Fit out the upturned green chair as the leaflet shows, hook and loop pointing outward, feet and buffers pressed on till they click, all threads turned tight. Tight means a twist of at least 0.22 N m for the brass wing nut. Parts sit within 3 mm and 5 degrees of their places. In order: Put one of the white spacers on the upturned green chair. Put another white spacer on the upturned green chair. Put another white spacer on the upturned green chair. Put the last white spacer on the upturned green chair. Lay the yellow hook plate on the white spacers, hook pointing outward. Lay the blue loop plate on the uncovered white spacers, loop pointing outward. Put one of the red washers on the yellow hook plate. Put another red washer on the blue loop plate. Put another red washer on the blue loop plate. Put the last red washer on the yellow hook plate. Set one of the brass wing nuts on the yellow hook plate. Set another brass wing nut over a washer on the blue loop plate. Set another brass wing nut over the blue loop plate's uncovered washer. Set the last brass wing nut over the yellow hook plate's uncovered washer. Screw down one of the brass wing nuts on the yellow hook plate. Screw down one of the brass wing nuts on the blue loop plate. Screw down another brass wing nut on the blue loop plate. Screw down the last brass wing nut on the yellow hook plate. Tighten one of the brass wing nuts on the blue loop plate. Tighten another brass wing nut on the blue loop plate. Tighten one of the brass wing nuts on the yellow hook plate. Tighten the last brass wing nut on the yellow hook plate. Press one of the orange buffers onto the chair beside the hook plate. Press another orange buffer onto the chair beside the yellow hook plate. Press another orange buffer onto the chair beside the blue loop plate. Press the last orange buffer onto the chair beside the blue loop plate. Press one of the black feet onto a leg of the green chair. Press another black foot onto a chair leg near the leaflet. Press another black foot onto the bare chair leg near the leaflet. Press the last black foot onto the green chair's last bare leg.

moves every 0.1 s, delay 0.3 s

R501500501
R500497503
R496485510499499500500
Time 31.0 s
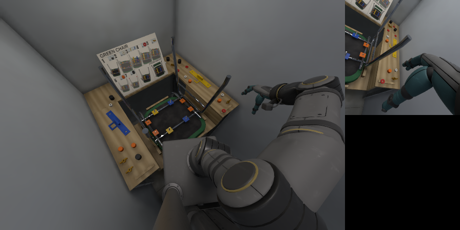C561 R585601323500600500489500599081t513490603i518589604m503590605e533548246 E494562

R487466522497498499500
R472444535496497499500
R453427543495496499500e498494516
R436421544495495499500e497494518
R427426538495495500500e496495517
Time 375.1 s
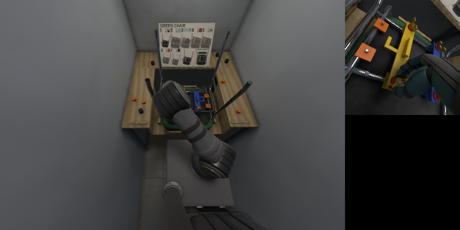C562 R504681362486594470541533585027t511519604i520558605m506559606e495572298 E500562

R502500500499527498500m499496499
R502500500500527499500t508505499
R502500500500527499500t509505499
R502500500500527499500m498495499
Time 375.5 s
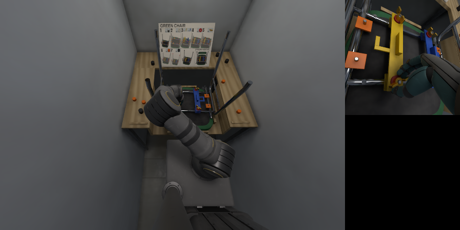C562 R505681362480595474563533570027t510519605i520558605m506560605e488577295 E500562

R502500500499527499500t511506499
R502500500499526499500m498494499
R502500499499520499500t512507499
R501500500t513507499m497493498
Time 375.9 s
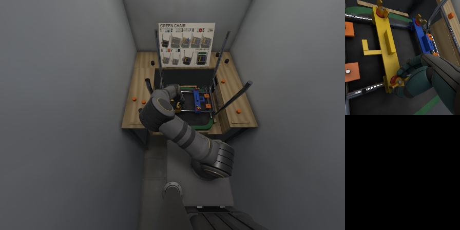C562 R505681362474595481581532550027t509519605i520558605m506560606e483583293 E500562

hold
Rt515507498
Rt516508498m497492498
Rt517508498
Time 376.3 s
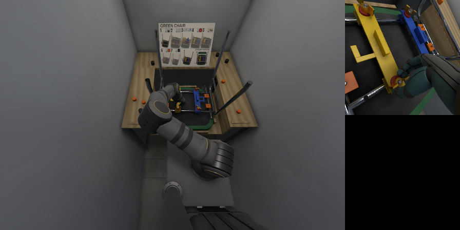C562 R505681362472595486589531534028t508519604i520558605m507560606e481586292 E500562

R501500499499501500500t518506498i500503500m496495498
R500500500499495500500t519499499i500509500m496501498
R500500500499489501500t520498498m495503498e502496500
R500500500499484501500t520497498m495503498
R500499501499483501500t520496499m495504499
R500498501499487500500t518496499m496504500
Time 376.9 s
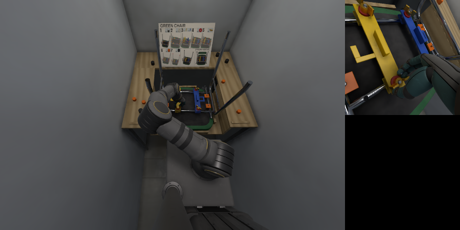C562 R505681362473595486589531535030t509519604i520561605m506561605e481586292 E500562

R502497501499491500500t509498500m497504501
R501498500t492497501m498503501
R501498500500497500500t488498502m499503501
Rt488499501m500501501
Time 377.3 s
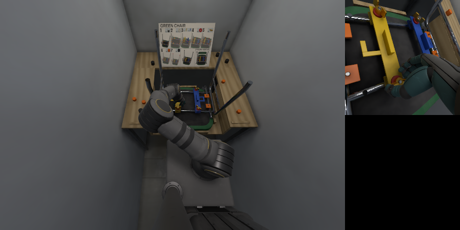C562 R505681362474595481581532550039t527514603i520567605m502565604e483584292 E500562

Rt491500500m504500500
R500500501t495500500m505499500
hold
hold
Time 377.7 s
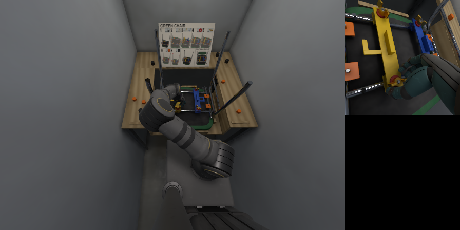C562 R505680362476595480578532554044t518511604i520567605m500568605e483583292 E500562

hold
R498489502500498500500
R496478504501495501500
R491471507503488501500
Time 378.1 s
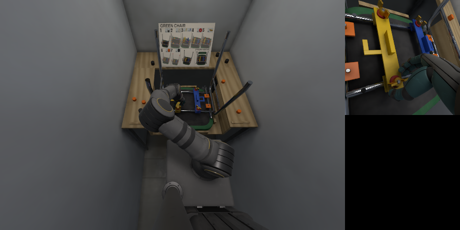C562 R505680362476595480578532554043t513511604i520567605m505567605e483583292 E500562

R486471509505483502500t500502500i500498500m500498500
R482476510506478503500t500504500
R480480511507476503500t500502500
R479484512507475504500t500504500i500498500m500499500
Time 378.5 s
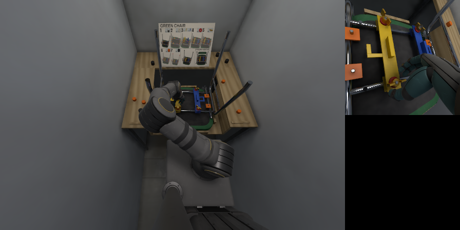C562 R503674363476595480574531560043t513511604i520567605m505567605e484579291 E500562

R479487513507475504500t499500500i500499500
R479488515507475504500
R479489516507475504500i500501500
R479489517507474505500t500499500
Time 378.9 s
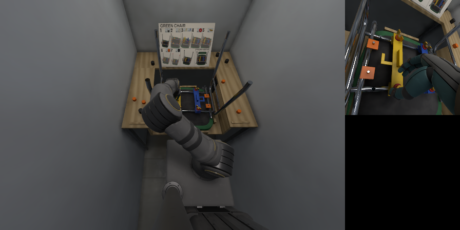C562 R497668366478596481555528579038t513515604i520565605m505565605e488573288 E500562

R480489518506474505500
R480488519506474505500
R480487520506475505500
R480487520506475505500e524496518
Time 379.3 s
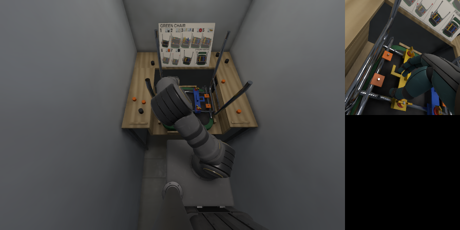C562 R490664371479596482530524592039t513514604i520565605m505565605e495567291 E500562

R479486519505475506500e522499518
R477488517504474506500
R475489514504474506500
R473490511503474506500
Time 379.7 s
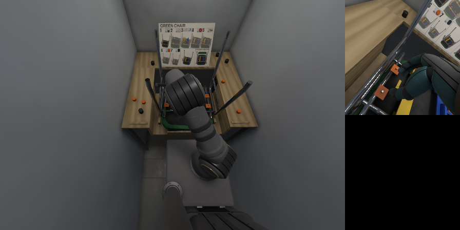C562 R484660377479596482502519598039t513514604i520565605m505565605e503564297 E500562

R470492507503474506500
R467494501502474507500
R465496496502474508500
R462498492502474508500
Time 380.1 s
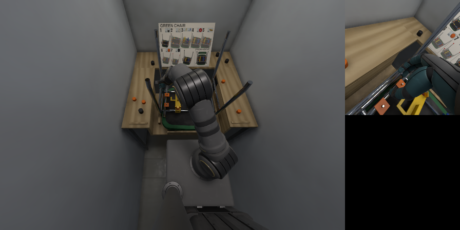C562 R476657381479596480473514595039t513514604i520565605m505565605e509565302 E500562

R460500489501475508500
R459503486501475508500
R460506484500475508500
R462511483500475508500
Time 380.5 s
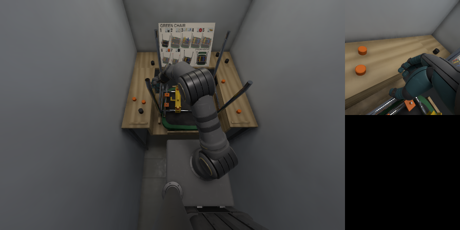C562 R464656380478595476446509584039t513514604i520565605m505565605e512568307 E500562

R466515484499477507500
R474518487499481506500
R483519491499486504500
R491515495499491503500
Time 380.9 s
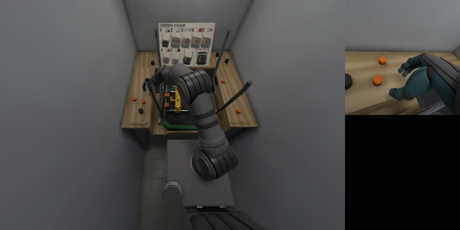C562 R452658374478593470425504566039t513514604i520565605m505565605e511573311 E500562

hold
hold
hold
hold
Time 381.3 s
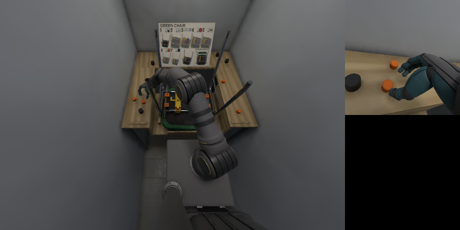C562 R446663371479592466416501554039t513514604i520565605m505565605e510580316 E500562

R498508499
R496516496
R495522494
R495522493
R496519494
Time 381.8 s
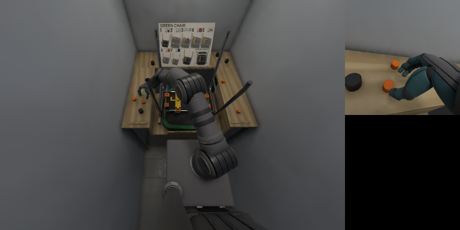C562 R446664371479591465415501553039t513514604i520565605m505565605e510581317 E500562

R497515495t500503500i500497500m500498500
R498511497t500505500i500495500m500496500
Rm500496500
R500504500t500504500i500495500m500496500
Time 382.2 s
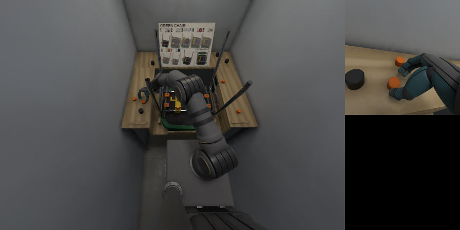C562 R444670369479591465415501553039t513514604i520565605m505565605e509584318 E500562

Rt500504500i500495500m500496500
Rt500504500i500495500m500496500
Rt500504500i500495500m500496500
Rt500504500i500495500m500496500
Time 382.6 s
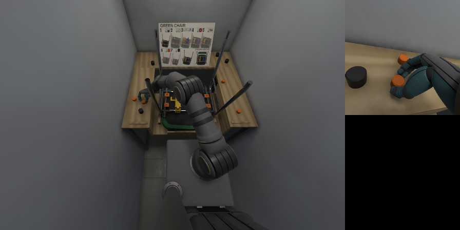C562 R444673368479591465415501553030t513518604i520560605m505561605e509585318 E500562

Rt500499500i500500499m500496501
Ri500501500m500496501
Rt500504499i500497499m500500499
Rt501511498i499494499m500499498
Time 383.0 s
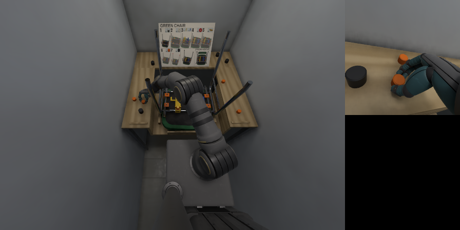C562 R444674368479591465415501553023t513521605i520556606m505556605e509585318 E500562

hold
R501498501500501500500t501511498i499494499m500497499
R502489502m500496499e497492495
R506478505500503499500e499485492
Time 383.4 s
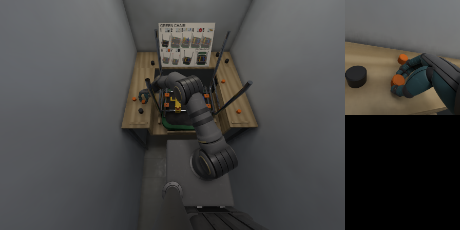C562 R444674368479591465415501553022t513521605i520555605m505555605e509585318 E500562

R517468511499506499500
R531463517497511498500
R546466522495515498500
R557473523494517499500
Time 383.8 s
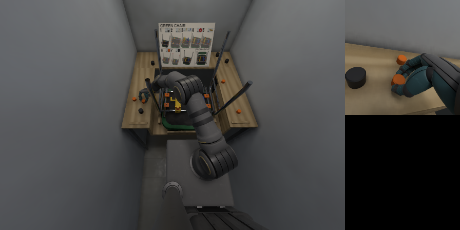C562 R444671368479591466416501554021t512522605i520555606m505555605e509584317 E500562

R565484520494517500500
R570494516495515502500
R572504509496512503500
R570513502497510504500e531495504
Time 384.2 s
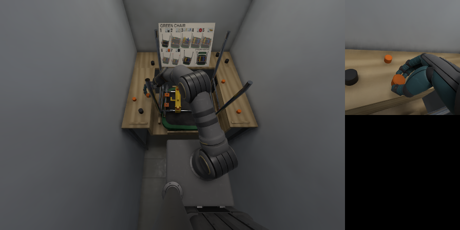C562 R456661374476591465424504565020t512522605i520555606m505555605e514576315 E500562

R560527494498510504500e527498504
R546538488500511502500
R520547486502512498500
R497548487503512495500
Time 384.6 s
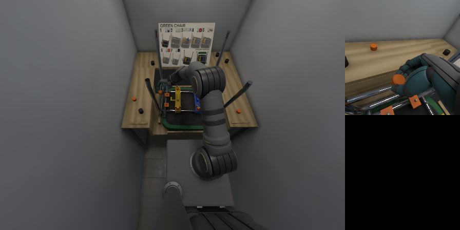C562 R478660378468588465435506575020t512522605i520555606m505555605e524572315 E500562

R487543491503510495500
R488535494502507496500
R494523497t502512497i499492498m500495499
hold
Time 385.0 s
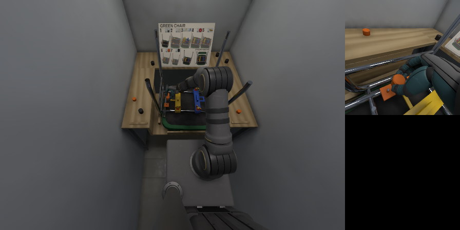C562 R493668375463588471444504583020t512522605i520555606m505555605e535568318 E500562

hold
hold
hold
R499502501
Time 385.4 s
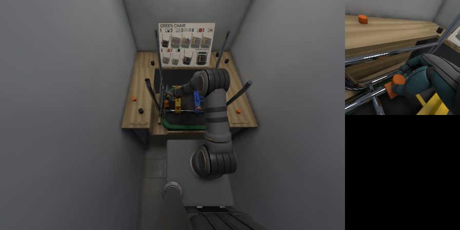C562 R484682373465590474450505586020t513522605i520555606m506555605e529577319 E500562

R499504501501500501500
R499505501
R500505501
R501505500
R501505500
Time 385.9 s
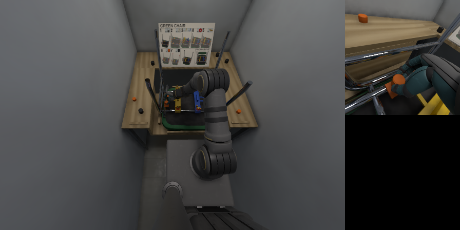C562 R484683373465590475450505586020t513522605i521555606m506555605e529577319 E500562

R501506500
R500506501
R500505501
hold
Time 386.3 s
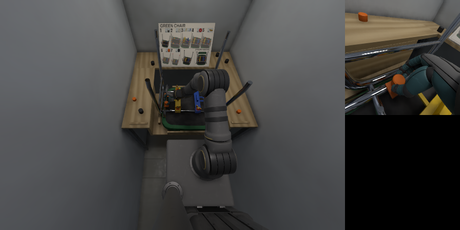C562 R484684373464590475450504586020t513522605i521555606m506555605e529579320 E500562

hold
hold
R500500500
hold
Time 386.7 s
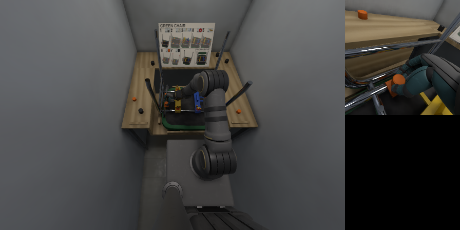C562 R484686373464590475450504586020t513522605i521555606m506555605e529580321 E500562

R500500500500500501500
R500503500502500503500
R501505499504500505500t501509498i499495498m499497498
R501505500504501505500t500503499i500498499m500499499
R501502500t500499500i500501500m500501500
Rt500499500i500501500m500501500
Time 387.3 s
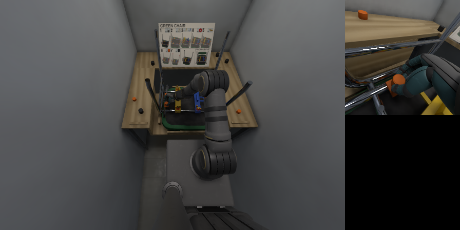C562 R484686373462590476450502587020t513522605i521555606m506555605e530580321 E500562

Rt500498500i500502500m500502500
Rt500498500i500503500m500503500
Rt500496500i500504500m500504500
Rt500498500i500505500
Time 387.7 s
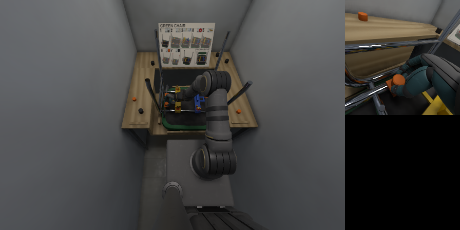C562 R484687373459589479451497587023t512520605i521556606m505556605e532581322 E500562

Ri499503500
hold
R500499501
R499494501i500499500
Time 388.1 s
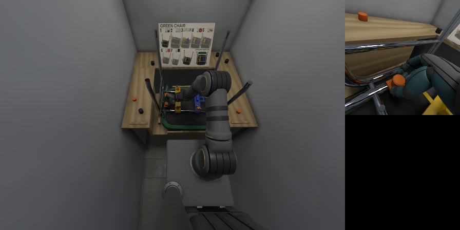C562 R484687373459589479451497587030t512517605i521561606m505560605e532581322 E500562

R499489501
R499486500
R499486500t500504500i500497500m500498500
R499490500501499498500t500506500i500494500m500495500
R499495501502499496500
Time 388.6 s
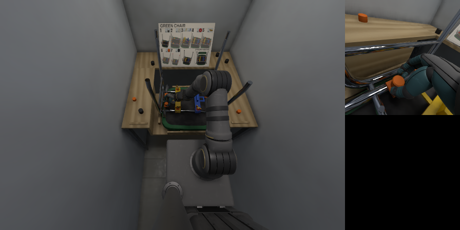C562 R484686373459589479451497587031t512517605i520561605m505560605e532580321 E500562

R499498500503500492500t500505500i500494500m500495500
R498499500504500489500t500505500i500494500m500495500
R498499500506500486500i500494500m500495500
R498500500506500484500t500505500i500494500m500495500
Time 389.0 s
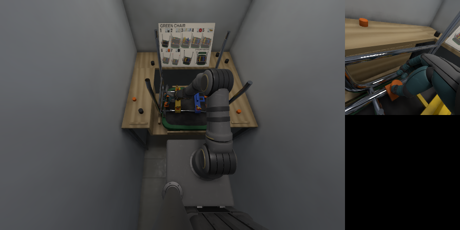C562 R483682373461590480450497587022t512522605i520556606m505557605e532577320 E500562

R498500500507500484500t500505500m500495500
R498501500506500485500t500502500m500499500
R499503500505500489500t501506498i499496499m500497499
R499505500t500502499i500499499m500499499
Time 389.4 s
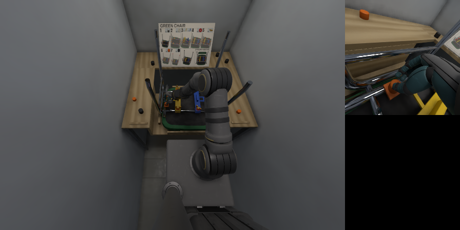C562 R483682373473595485450499587011t512527605i520549606m505551605e528574317 E500562

R500507500t501507498i499497499m500497499
R499507499t501510497i499496498m500495498
R499506499t501511496i499495498
R498507497
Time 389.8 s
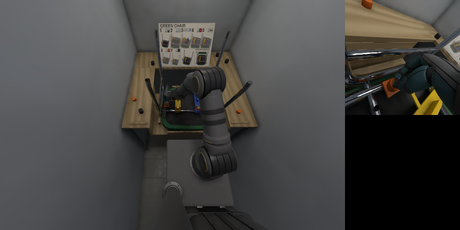C562 R483683373486599491450501587002t513532604i520545605m505548605e522573315 E500562

R498508497t499495502i501503501m500503503
R498510497m500504503
R499511497m500505504
R500513497t500495502m500506504
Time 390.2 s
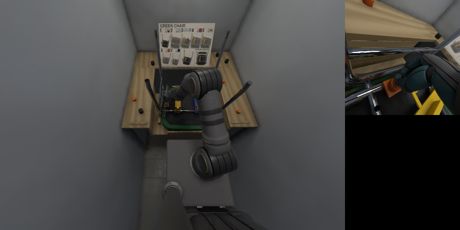C562 R483684373487599491450501587000t513537602i519544604m505544602e520573315 E500562

R501517497t500494502
R501518497i500501500m500507504
R502517497t500493502m500508505
Rt500492502m501509505
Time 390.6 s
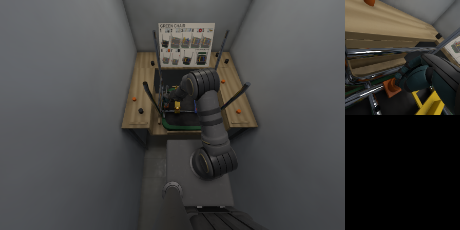C562 R489681373487599492450500586000t513536603i520546605m505544603e525569316 E500562

R502517497498500499500t500491502
Rt500490502m501510506
Rt500489503m501511507
Rt500492502m501509505
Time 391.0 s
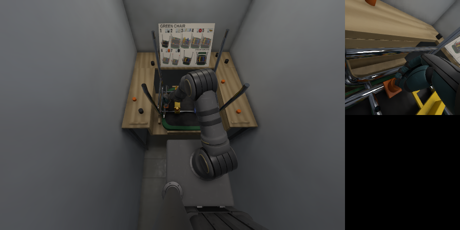C562 R488679372486599493450499586000t513536603i520547605m505544603e523567316 E500562

R502515498t501501500i499498499m500503502
R501508500t501506498i499496499m500500501
R500500503t501508497i499495498m500499500
R502491505t501501500i500500499m500504502
R506481505498500501500t500487502i501511501m500515503
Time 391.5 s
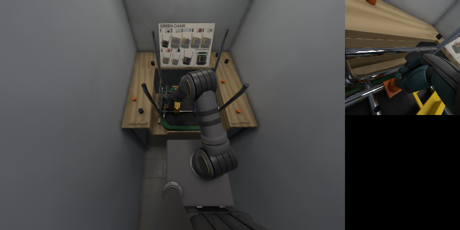C562 R488681374487599493450500586000t513535603i520547605m505544602e524570317 E500562

R511476505t500477503i502517501m500522504e533487497
R517473508499499502500t499478502i500517501m500520502e537487497
R523474509499499502500m500511501
R527476510498498503500m500504500
